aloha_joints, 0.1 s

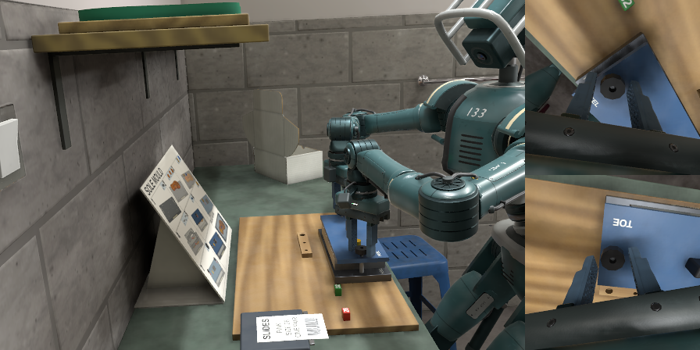R joints 75 44 -75 121 -97 99 -125, 376 -148 97, 0 0 -100, -35 94 0, 39. L joints 80 37 -83 118 -97 95 121, 377 109 90, 0 0 -100, 65 -76 0, 38. Torso joints 342. Base. Camera 600 1147 547, -1 -97 -26, -100 3 -5
[1.395, 0.646, -1.442, 2.059, -1.686, 1.657, 2.111, 0.35, 1.310, 0.763, -1.317, 2.109, -1.696, 1.728, -2.183, 0.35, 0.342, 0.000, 0.000, 0.000]

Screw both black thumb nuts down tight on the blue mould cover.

[1.395, 0.647, -1.442, 2.059, -1.686, 1.656, 2.111, 0.35, 1.298, 0.765, -1.325, 2.109, -1.712, 1.717, -2.185, 0.35, 0.342, 0.000, 0.000, 0.000]
